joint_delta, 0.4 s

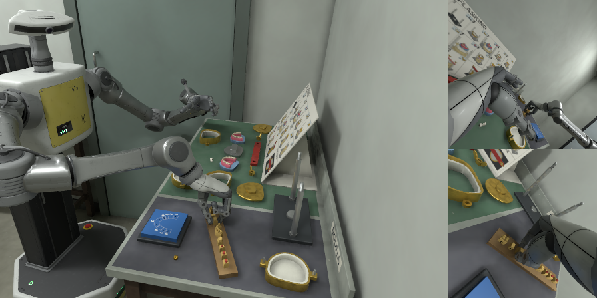R joints 72 59 -70 96 61 -57 30, 772 -248 32, 8 -16 -98, 89 45 0, 0, tips 17 38 134, 18 63 135, 7 47 76, -11 43 68. L joints 18 43 -3 111 -77 36 -143, 570 162 193, 3 -100 -2, -99 -2 -17, 104, tips 9 10 133, 25 -112 135, 7 -113 135, -11 -113 131. Torso joints 592. Camera 952 -893 587, -22 87 -45, 96 27 4

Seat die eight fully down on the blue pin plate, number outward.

R521522516515545484464499t501511497i502490496m500500495r500501495 L500500500501500500501500
